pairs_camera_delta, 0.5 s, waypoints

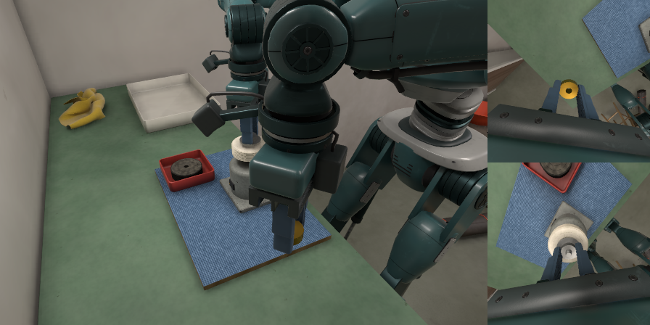R 13 -58 671, 4 82 56, 34 -54 77, 25. L 52 75 372, 3 82 57, 44 -52 73, 29. Base. Camera 489, -3 -83 -56

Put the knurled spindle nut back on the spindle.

R: position x=+0 y=+5 z=+3 grip=-25 | L: position x=+0 y=+0 z=+0 grip=-28 | base forward=+0 left=+0 turn_left=+0.0
